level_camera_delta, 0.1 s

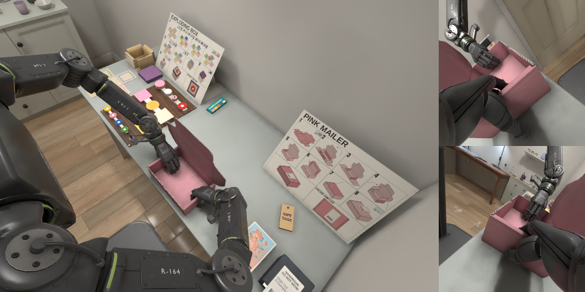R -36 837 305, -25 96 -10, -68 -10 73, 12, tips 15 36 104, 18 60 104, 4 63 104, -11 59 102, -23 61 91. L -178 843 473, 0 100 -2, -67 1 75, 74, tips 13 4 104, 18 -83 105, 6 -84 106, -10 -83 102, -23 -82 89. Base. Camera 858, 4 82 57, 100 -5 0

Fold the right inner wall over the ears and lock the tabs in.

R516503515499501501488t499511496i500500500m500500500r500500500l499500500 L516505515501501501501t500500500i500500500m498497500r500500500l500498500
